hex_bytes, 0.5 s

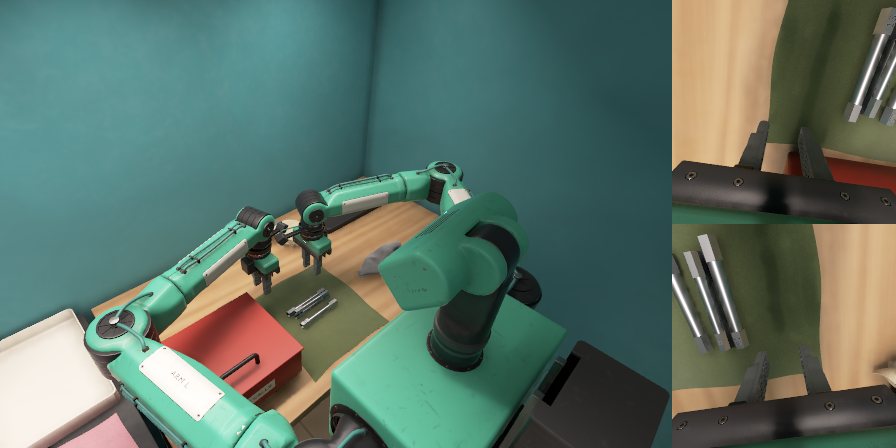R -42 782 819, 0 100 0, -69 0 73, 35. L -171 780 739, 0 100 0, 70 0 -72, 34. Base. Camera 841, 2 61 79, 100 -3 0

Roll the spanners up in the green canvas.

7AE8F2A0F800800800AE5845833A2E800800800B09800800800
